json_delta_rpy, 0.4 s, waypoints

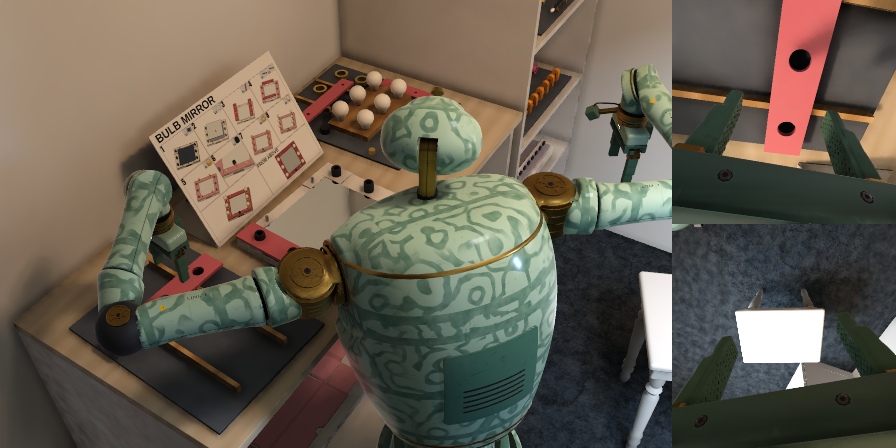R 295 -564 911, 0 1 -100, 93 -36 -1, 90. L 415 445 901, 1 -2 -100, 89 45 0, 72. Base. Camera -761 482 2029, 69 -24 -68, -37 -93 -5

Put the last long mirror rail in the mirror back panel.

{"right": {"position": {"x": 0.3, "y": -0.3, "z": -0.3}}, "left": {"position": {"x": -3.6, "y": 31.3, "z": -1.7}, "rotation": {"roll": 0.4, "pitch": 0.0, "yaw": 4.3}}}
